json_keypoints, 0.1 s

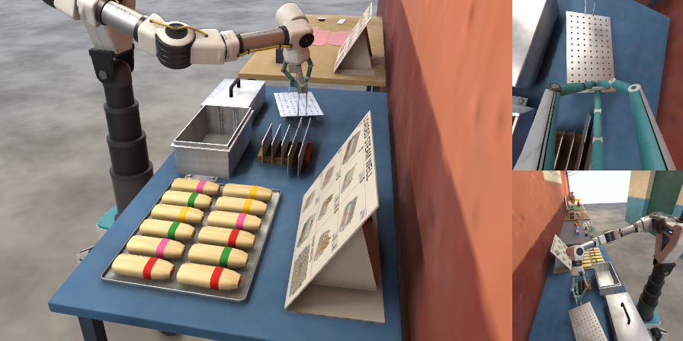R 614 199 157, -1 50 -86, 100 -7 -6, 5, tips 0 -8 199, 4 0 199, -11 7 199. Base. Camera 1038 -1284 689, -33 81 -49, 93 37 -1
{"arm": {"points": [615.8, 138.6, 260.7, 602.0, 199.7, 157.6, 626.4, 198.0, 156.2], "thumb": [0.0, -8.1, 198.6], "index": [4.4, 0.0, 198.7], "middle": [-11.5, 7.0, 199.2]}, "base": [0.0, 0.0, 0.000]}

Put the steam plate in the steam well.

{"arm": {"points": [606.3, 115.9, 309.4, 586.4, 177.8, 207.0, 622.3, 174.8, 204.5], "thumb": [0.0, 8.4, 192.6], "index": [-18.5, -6.5, 188.7], "middle": [14.0, -9.5, 187.7]}, "base": [0.0, 0.1, 0.000]}
